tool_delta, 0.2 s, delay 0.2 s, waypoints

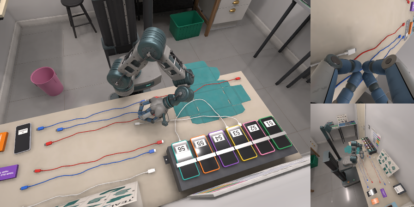R -53 784 383, -76 64 -9, -54 -55 65, 10, tips 0 -15 155, 13 0 154, 0 14 154, -13 0 154. Base. Camera 1668, 2 86 50, 100 -2 0

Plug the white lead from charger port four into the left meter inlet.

R500473529497498503501t500500501i501500502m500501501r499500501 B500500500
